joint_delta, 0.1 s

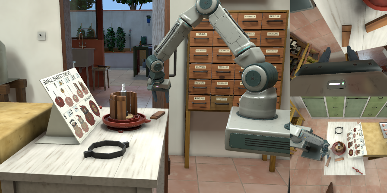R joints 26 35 22 112 -58 50 130, 520 -176 103, -3 -47 -88, 100 -6 0, 54. Torso joints 517. Base. Camera 103 1340 456, 31 -93 -21, -95 -32 0

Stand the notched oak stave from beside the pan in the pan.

R522546486439501485459500 B500500500
